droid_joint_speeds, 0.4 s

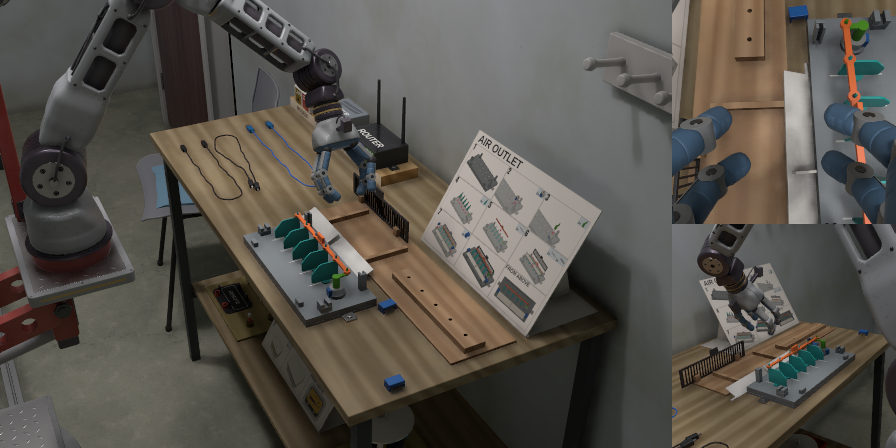R joints 11 28 104 -46 51 -160, 836 -242 144, 0 -57 -82, -100 1 0, 61, tips 18 -42 147, 18 35 147, -18 35 147, -18 -33 147. Torso joints 323. Base. Camera 175 -1574 980, 37 77 -52, 90 -44 -1

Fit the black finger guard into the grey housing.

[-0.14, 0.15, -0.24, 0.02, 0.16, 0.04, 0.74, 0.000, 0.033, -0.002, 0.000, -0.020, -0.002, 0.000, -0.020, -0.002, 0.000, 0.019, -0.002, 0.000, 0.000, 0.000, 0.000]
